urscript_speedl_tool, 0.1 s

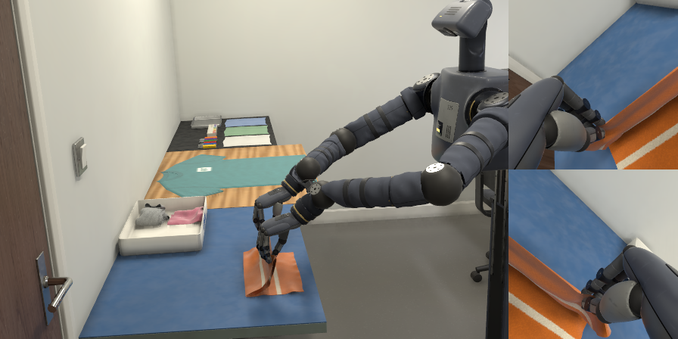R -5 649 1703, -21 98 -4, -96 -21 -19, 0, tips 15 38 125, 21 51 126, 4 48 126, -13 47 122, -27 49 109. L 6 649 1516, -21 98 1, 98 21 -6, 0, tips 15 -39 125, 21 -51 126, 4 -50 126, -13 -47 122, -28 -49 110. Base. Camera 748, -1 26 97, 100 6 0

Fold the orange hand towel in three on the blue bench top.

speedl(in_tool([0.018, -0.090, 0.029, -0.25, 0.01, 0.03]), a=5) # right
rq_move(255) # right
set_thumb([0.000, 0.000, 0.000]) # right
set_index([0.000, 0.000, 0.000]) # right
set_middle([0.000, 0.000, 0.000]) # right
set_ring([0.000, 0.000, 0.000]) # right
set_little([0.000, 0.000, 0.000]) # right
speedl(in_tool([0.009, 0.088, 0.030, 0.23, -0.01, -0.04]), a=5) # left
rq_move(255) # left
set_thumb([0.000, 0.000, 0.000]) # left
set_index([0.000, 0.000, 0.000]) # left
set_middle([0.000, 0.000, 0.000]) # left
set_ring([0.000, 0.000, 0.000]) # left
set_little([0.000, 0.000, 0.000]) # left
set_base([0.000, 0.000, 0.00])
